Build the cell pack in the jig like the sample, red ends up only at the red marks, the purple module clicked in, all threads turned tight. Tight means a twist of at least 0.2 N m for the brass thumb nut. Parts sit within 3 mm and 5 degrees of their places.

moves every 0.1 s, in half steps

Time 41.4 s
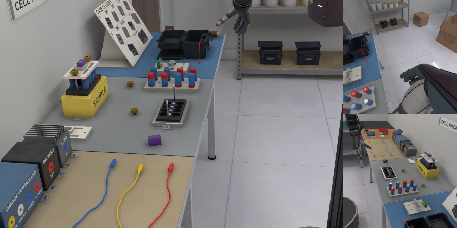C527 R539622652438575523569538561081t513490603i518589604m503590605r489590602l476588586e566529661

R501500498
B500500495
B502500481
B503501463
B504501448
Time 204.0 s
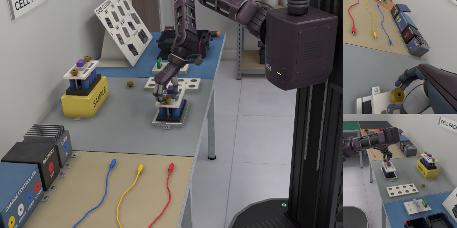C527 R484668607501600501421501438034t513516604i520563605m505563605r492533555l482533549e509589677

R498498499498414499500l500500501
R499498498498422501500
R499498498499428502500e506524521
R499500498499430502500e499538516
R501500498500432500500e494552513
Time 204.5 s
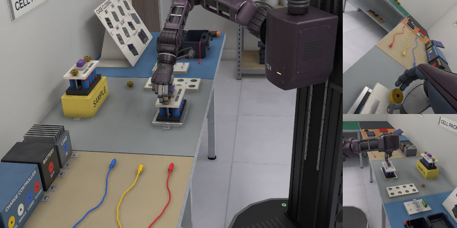C527 R483668606500600500473500404034t513516604i520563605m505563605r492533555l482533550e512596685

R502500499500422500500e488566507
R504498499500406500500
R504500499498394499500
R503498497498386499500
R501498496498386499500e452512431
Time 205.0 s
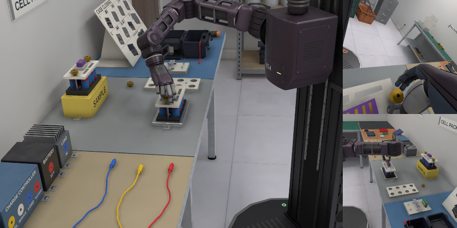C527 R484668607501600500552500414034t513516604i520563605m505563605r492533555l482533550e505608680

R501498498499386502500
R502500499499388502500e457484414
R505502497500396500500e466442400
R502498499500410500500e478408389
R500496500501444502500e492428422
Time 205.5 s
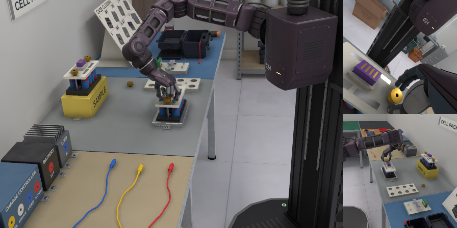C527 R484668606501600499598499482034t513516604i520563605m505563605r492533555l482533550e496599657

hold
hold
R501500502500500500500
hold
Ri500499500m500499500
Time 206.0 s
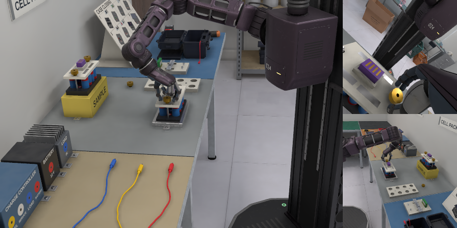C527 R484668607500600500599500487034t513516604i520563605m505563605r492533555l482533550e496595653

Rt500504500i500495500m500495500
R502498499500502500500
R502498499500504500500t500504500i500495500m500495500
R502500499500506500500t500504500i500495500m500495500
R502500499500510500500t500504500i500495500m500495500
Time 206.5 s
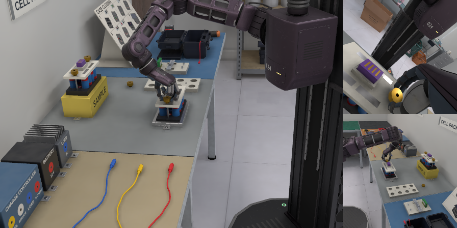C527 R484668606500600500599500485024t513520604i520557605m505557605r492533555l482533550e496595653

R502500499500518500500t500499500i500495500m500495500e502510520
R502500499500546500500t500501500i500499500m500499500e509528553
R502500499502584501500t501510498i499496499m500496498r500500499e521540588
R500500500500612500500t502520495i498492497m499493496r500500497l500500498e534550609
R502498501500620500500t504524492i498490496m499490495l501500498e547548613
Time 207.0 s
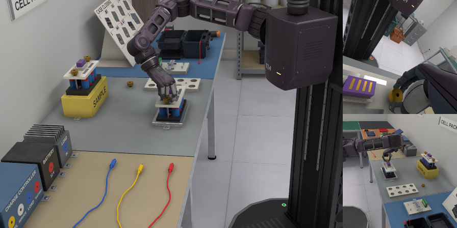C527 R483668606500600500573500432020t511522604i520554605m505554605r492534554l482533549e499602668

R502498499500622500500
R502498499500616500500t505522493i498488497m500488496r500500498l501501498
R504498499499610502500i498487496r500500498e548498563
R504498499499598502500r500500498l500500498
R505498497500590500500r500500498l500500498e528494532
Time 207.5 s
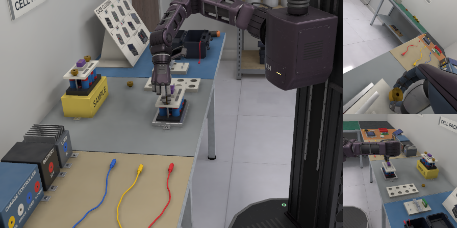C527 R483668607500600501490501400019t511522604i520554605m505554606r492533551l482534546e510605685

R507500498498586499500e520508523
R507500498500586500500r500500498l500500498e513524521
R505500497500588500500
R505500497500596500500
R505498497499608502500t507522493r499501499l500501499
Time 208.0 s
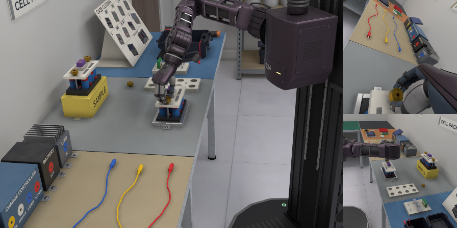C527 R483668607501600500431501428019t510522604i520554605m505554606r492533549l482534544e512608688

R506498495499616502500e450494437
R506500494500620500500e437458399
R507500492502622499500e437398355
R504498493504622499500m500488495r500501499e457362326
R503498497504624501500e483372323
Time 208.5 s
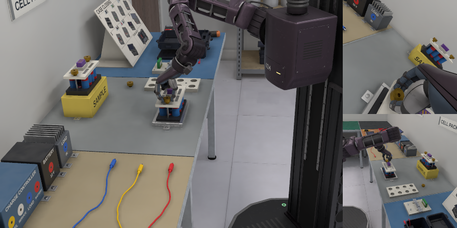C527 R483668606502600499404502528019t511523604i520554605m505555606r491535548l482535543e499593662

R502498501504626501500m499486494e505400334
R504498501504624501500e518424351
R502498499504624501500e521450375
R503498497502594501500
R503498497500550500500e506496466
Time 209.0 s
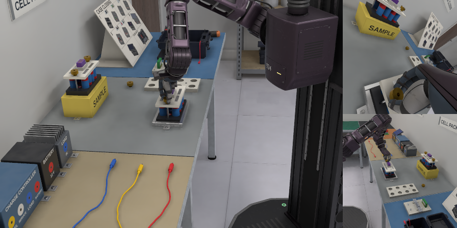C527 R483668607500600500465501594019t514523604i520555605m504554605r492535547l482535543e502577630

R502498499500516500500
Rt502521493m501488495r500501499
hold
Rt500515495i499491497m501491496r500501500
R501498496500496500500t500504499i500497499m500497499r500499500
R501498496500484500500t500499500i500501500m499501500
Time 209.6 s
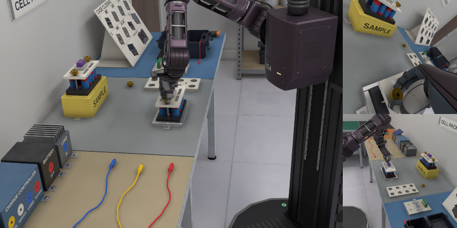C527 R483668607500600500467500594020t515523604i520555605m505555606r492536547l482535543e502576629

R501498496500448500500t500497500i500503500m499503500
R501498498500410500500t500495500i499505500m499505500r500500501
R502498499500390500500t499493500i499507500m500507499r500499503l500499503e504492562
R504498499500386500500t498495500i500505500m501506499e497510591
R502498499499386502500t498498500i500502500m502503500r500499505l501498503e496528616
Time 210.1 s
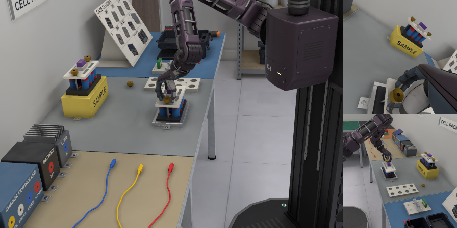C527 R483668606501600500420501560032t514517604i519562606m504561605r492534549l482534544e503575640

R501498498499386502500r500500504l500499504e502542637
R501500498499386502500m501499500r500500503e514554646
R502500499499388502500r500500502e526562646
R502500499500388500500r500500502l501500502e538564637
R500498500500390500500l501500501e541558611
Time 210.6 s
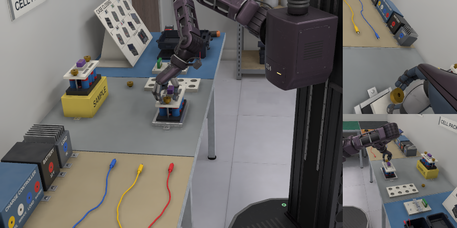C527 R484668606501600500408501460034t513516604i520562606m505562605r492534554l482533549e507587673

R500500500500400500500e535544578
R500500500498414499500r500500501
R501500498498422499500
R499498498498428501500e506520514
R499498498499432502500e500538515
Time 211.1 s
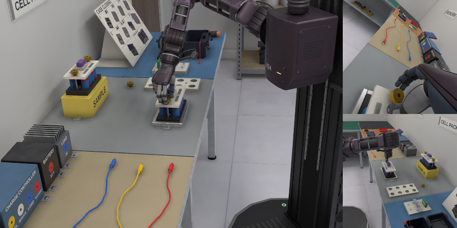C527 R484668606501600500453501412034t513516604i520562606m505562605r492534555l482533550e512594684

R499498498499432502500e494554513
R502500499500420500500e486570506
R502500499500404500500
R502500499500392500500
R503498497498388499500
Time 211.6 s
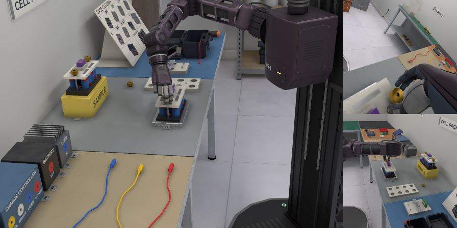C527 R483668607500600501528501404034t513516604i520562606m505562605r492534555l482533550e507607682

R503498497498386499500e454510432
R502498499498386499500
R502498499500388500500e458482412
R503500497500394500500e466436393
R502498499499412502500e479408391
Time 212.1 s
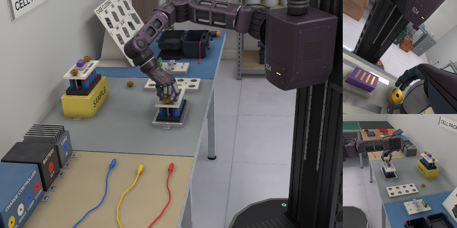C527 R484668606501600499594499465034t513516604i520562606m505562605r492534555l482533550e497604662

R500496500501448502500
hold
hold
hold
R502500499500502500500t500504500i500496500m500497500
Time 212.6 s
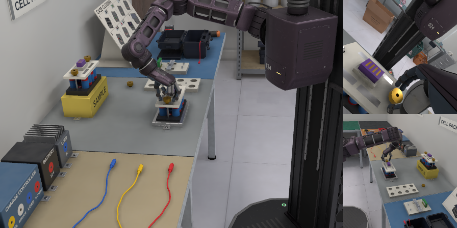C527 R483668607500600500599500487034t513516604i520562606m505562605r492534555l482533550e496596653

Rt500505500i500494500m500495500
R502500499500504500500t500505500i500494500
R502500501500506500500t500504500i500494500m500495500
R502500499500514500500t500499500i500494500m500495500
R502500499500528500500i500496500m500495500e506510529
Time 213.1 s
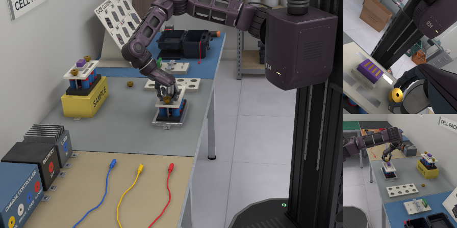C527 R484668606501600500598499482023t512520605i520555606m505556605r492534555l482533550e496596654

R502500499500562500500t500501500i500498499m500499500e514524563
R502500501499596502500t501510498i499495498m500497498r500500499e527542598
R502500501500616500500t502519495i499491497m499494497r500500498l500500498e540554615
R502498499500622500500t503524493i498488496m499490496r500500497e550546609
R501498498500618500500t503522493i498488496
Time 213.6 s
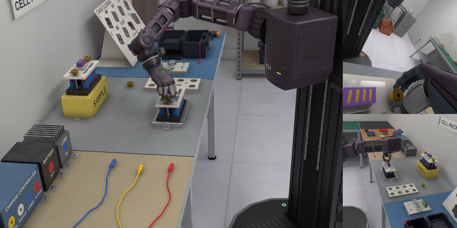C527 R484668607500600500559500420019t511522604i520554605m505555605r492534554l482533549e503605675

R501498498500616500500i498487496m500489496r500500498l501500498
R502498499500604500500r500500498e542496553
R502498499500594500500r500500498l501500498
R502498499500586500500e523500526
R503498497500586500500t504521493r500500498l500500498e516516522
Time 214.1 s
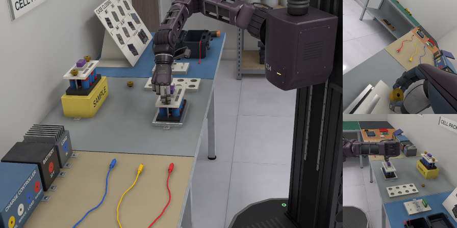C527 R484668606501600500478501402019t511522604i521553605m505554605r492533551l483533546e512604687

R503500497500586500500e507534512
R502500499502590501500e494538498
R502498499502604501500t506521493r500501498l500501499
R502498499500614500500e460504452
R502498499499614502500e446476429
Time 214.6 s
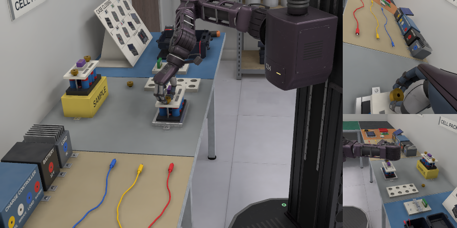C527 R483668606501600500414501449019t511522604i521553606m505555605r492534548l482534544e509610685

R504500495502608501500e439440398
R504500495502610499500r499501499l500501499e445386358
R503498497504616499500e464358330
R502498501506624500500e485370322
R502498501506626500500e505402334
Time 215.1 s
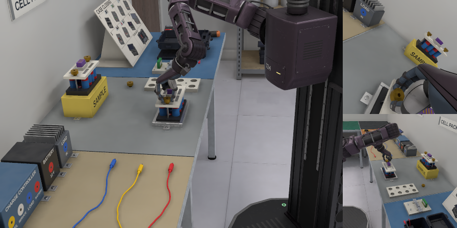C527 R483669606501600498405502530019t510523604i521553606m505555605r491535547l482535543e499587653

R504498501504626501500e520426351
R504498501504624501500t507520493i497487495m500488495r500501499e520456379
R503498497502592501500
R503498497e504496468
R503498497501514498500
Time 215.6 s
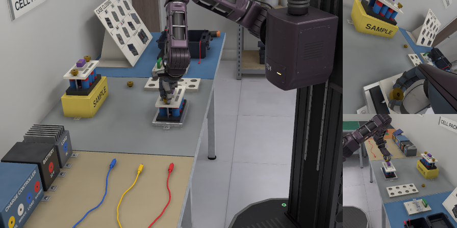C527 R483669607500600499466501594019t514523604i521554606m505554605r491536547l482535543e502577630

Rt502520493i497486495
hold
Rt501514496i498490497m500493497
Rt501503499i500498499m500498499
Rt501498500i500501500m500501500
Rt501496500i500503500m500503500
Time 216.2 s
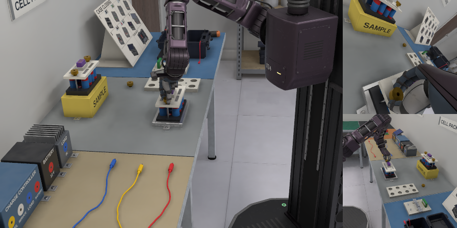C527 R484668607501600499468501595022t515521604i521556606m505556605r491536547l482535543e502577629

Rt500493500i500507500m500506500r500500501l500500501
Rt499494500i499508499m500507500r500500503
Rt498497500m500506500r500497504l500498504
Ri499502500m500503500r500498505l500499503
R502492501m500501500r500499503l501498503
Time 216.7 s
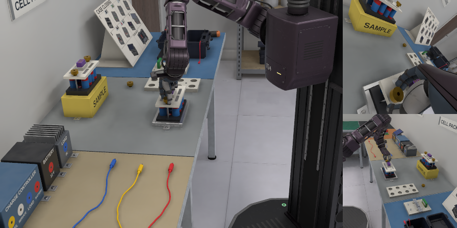C527 R484668606501600500468501595036t514516604i520564605m505564605r492534551l482533546e502577629

R502474501t499500500m500499500r500500502l501499502e515476498
R502458499i500499500r500500502l501499502e523464501
R502448499
R502454499r500500502l500500501
R500472500l500500501
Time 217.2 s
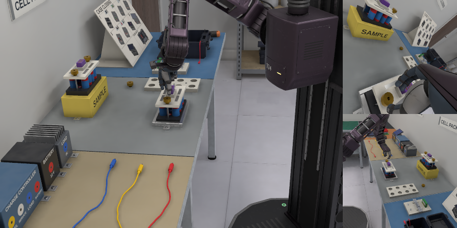C527 R484659606501600500468501595035t513516604i520563605m505563605r492533554l482532549e506570631

hold
Rr500500501l500500501
hold
hold
B500500493
B500501479
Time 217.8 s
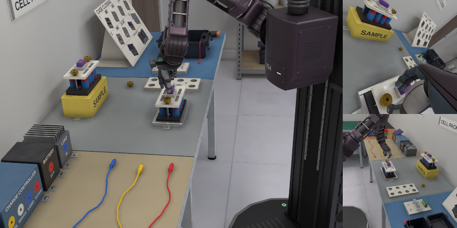C527 R483658607501600500468501595035t513516604i520563605m505563605r492533555l482532550e507570632

B499501460
B499502446
B499502439
B499502439
B498501446
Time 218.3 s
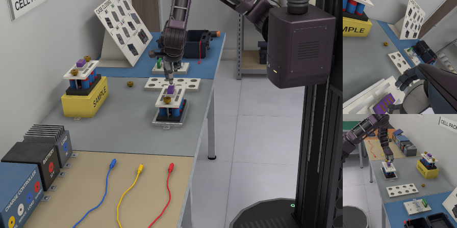C527 R487658628501600499487501599035t513516604i520563605m505563605r492533555l482532550e514570648

B499501460
B499501478
hold
hold
hold
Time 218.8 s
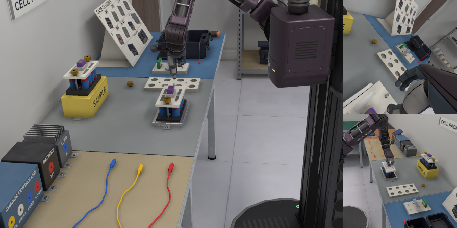C527 R490658636501600499494501600035t513516604i520563605m505563605r492533555l482532550e518570654

hold
R499500502500498500500
R490502512500486500500
R477508527500472500500
R468510536500462500500e501516551
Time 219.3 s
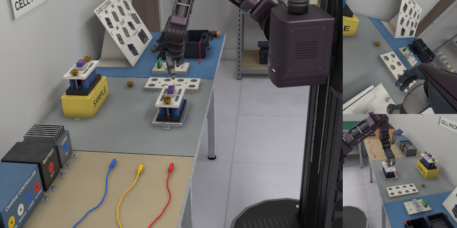C527 R487659639501600499485501599035t513516604i520563605m505563605r492533555l482532550e519570656

R467510540499460502500e502524563
R467510540499458502500e504528568
R467512540501458502500e507530565
R466512538502458501500e510532564
R466510538502458501500e516532565
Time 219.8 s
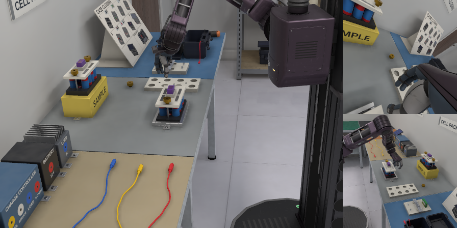C527 R479662649501600500452501588035t513516604i520563605m505563605r492533555l482532550e520577672

R467510540499460502500e519532567
R467510540499460502500e522534565
R465510539499460502500e523534561
R466510538500460500500e524536558
R467512538502460501500e527540556
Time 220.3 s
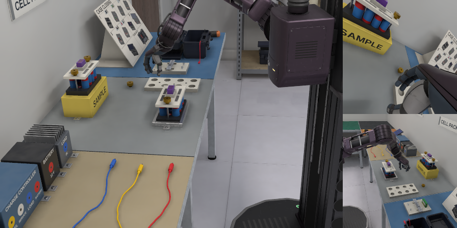C527 R471665658501600499428501569035t513516604i520563605m505563605r492533555l482532550e525585687

R467512540501460502500e529544555
R467510540499458502500e530546553
R466510538500458500500e529546549
R465510539500458500500e527546542
R467512540500460500500e522542532
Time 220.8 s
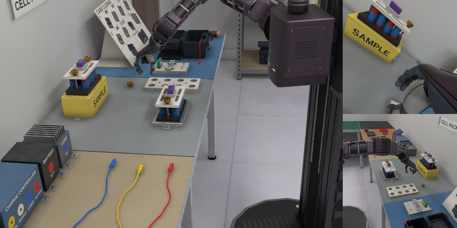C527 R461668669501600500407501537035t513516604i520563605m505563605r492533555l482532550e531596699

R467510540499460502500e519538527
R467510540499458502500e514536521
R467510540501458502500e508534515
R467510540502458501500e501534509
R466510538502458501500e495534503
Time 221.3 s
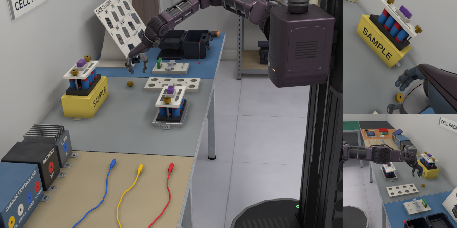C527 R453671679501600500400501503035t513516604i520563605m505563605r492533555l482532550e534604703

R465510539500458500500e489534496
R465512539499458502500
R467514538501460502500
R475522528501468502500
R484530518501476502500
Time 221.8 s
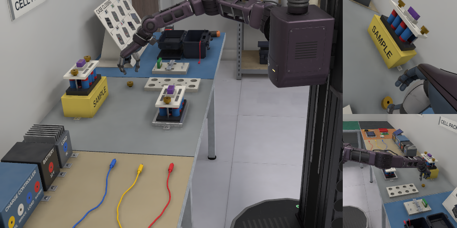C527 R444675688500600500404500471035t513516604i520563605m505563605r492533555l482532550e530613701

R493524508
hold
hold
R502498499500500500500
hold
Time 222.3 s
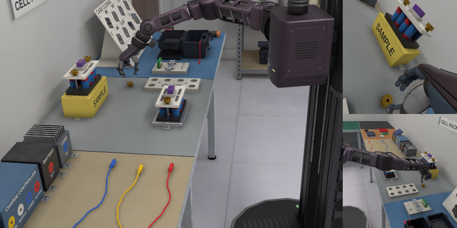C527 R443678690500600500406500466035t513516604i520563605m505563605r492533555l482532550e528616700

hold
hold
R501514498t500496500i500504500m500504500
R498530499501498498500
R498540499m500504500
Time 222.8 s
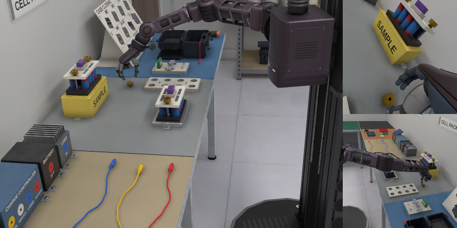C527 R443682690500600500406500465041t513513604i520566605m505566605r492533555l482532550e527618699

R498536499
R501530498
R502524499
R502516499
hold
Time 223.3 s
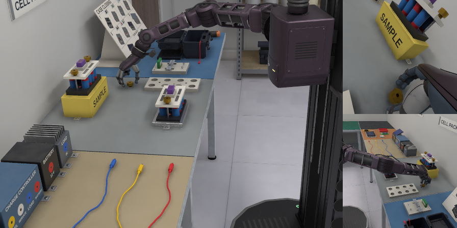C527 R442688690501600500406501465042t513512604i520567605m505567605r492533555l482532550e526622697

hold
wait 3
Rt500506500i500495500m500495500
hold
Ri500495500m500495500
Rt500504500i500495500m500495500
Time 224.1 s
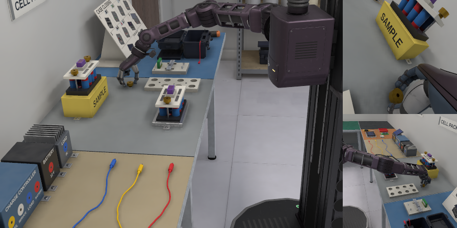C527 R442688690501600500406501465032t513517604i520562605m505562605r492533555l482532550e526622697

Rt500503500i500495500m500495500
Rt500503500i500495500m500495500
Rt500503500i500494500m500495500
Rt500504500i500494500m500495500
Rt500499500i500494500m500495500
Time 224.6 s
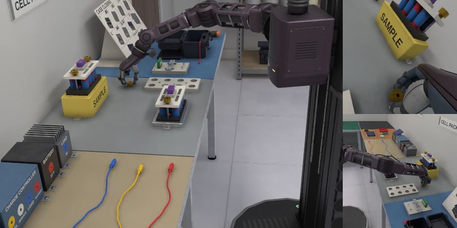C527 R442688690501600500406501465023t513520605i520554606m505555606r492533555l482532550e526622697

Rt500504499i500498499m500498499
Rt501513497i499495498m500496498r500501498l500501499
Rt502522494i499493497m499494497r500500497l501500498
R504484495502498501500t502522493i498491497m499492496
R507462490502494501500i498489497m499490496r500500498l501501498
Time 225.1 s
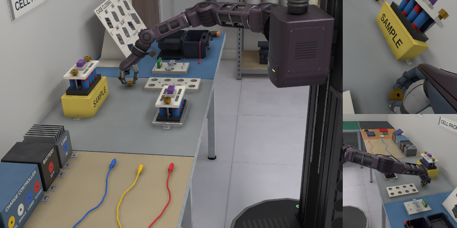C527 R443687690500600501407501464019t513522604i520554605m505555605r492533553l482533548e526622698

R520448477500484500500m500489496r500500498l501500498
R538450459499472502500r500500498e529468528
R550460444500464500500r500500498l500500498
R557468438500460500500
R557470436498458499500r500500498l500500498
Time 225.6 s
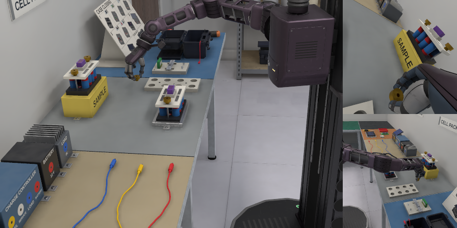C527 R452677679500600501419500442019t513522604i520554606m505555605r492534550l482533545e532615703

R557472436498458499500
R557472436500458500500
R558470434500458500500r500501499l500501499
R557470436500458500500
R555472435499458498500
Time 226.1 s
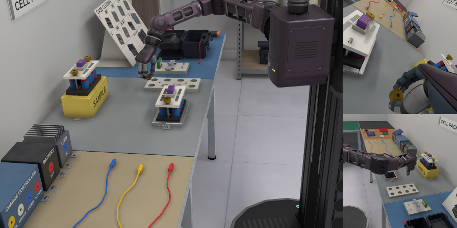C527 R466670664499600501444500417019t513522604i520554606m505555605r492534548l482534544e538614707

R555472435499458498500e504488501
R555472435500458500500r499501499l500501499e502486501
R557472436500458500500
R557472438500460500500
R555472437501460498500
